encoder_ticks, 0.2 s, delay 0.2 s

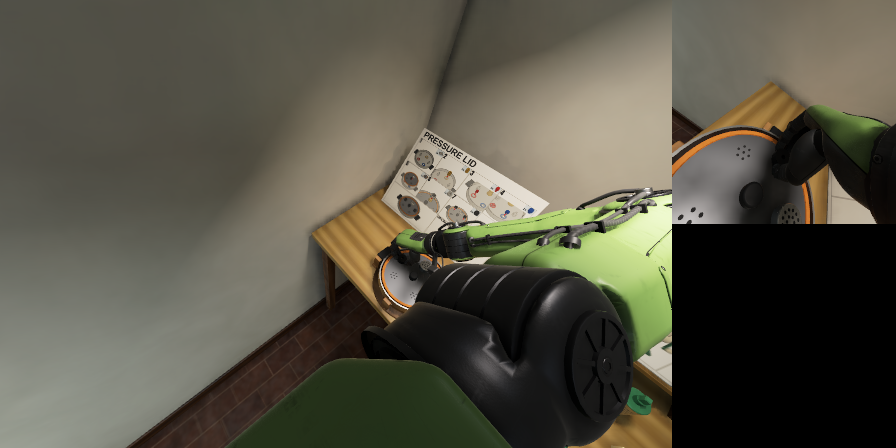R joints -54 73 104 -10 69, 285 -431 84, 0 0 -100, 100 10 0, 19, tips 16 28 124, 24 62 125, 7 63 125, -10 40 63. Torso joints 880. Base. Head -37 54. Camera 108 -45 785, 46 -35 -81, -61 -80 0
1430,2884,3232,1930,2832,19,16,28,124,24,62,125,7,63,125,-10,40,63,880,0,0,2048,1624,2667

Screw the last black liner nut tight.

1512,2750,3339,1556,3010,4,16,39,122,23,56,123,6,57,123,-10,40,59,880,0,0,2048,1625,2667
